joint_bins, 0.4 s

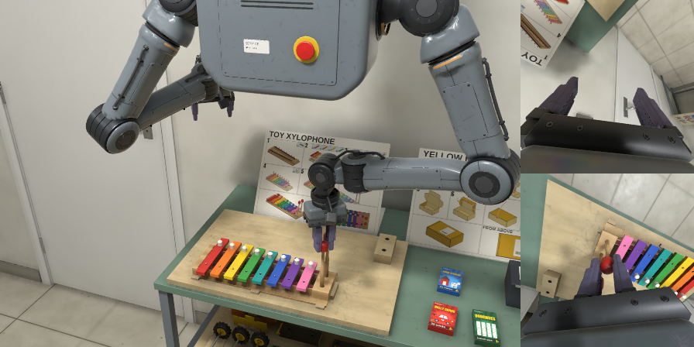R joints -8 32 -73 114 -10 -81 51, 85 -57 183, 0 0 -100, -57 82 0, 23. L joints -26 30 -6 138 32 -90 26, 348 365 394, 39 27 -88, -57 82 0, 94. Torso joints 736. Base. Camera -971 -314 944, 83 33 -46, 36 -93 -3

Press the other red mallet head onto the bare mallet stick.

128 128 128 128 128 128 128 91 128 128 128 128 128 128 128 255 128 128 128 128
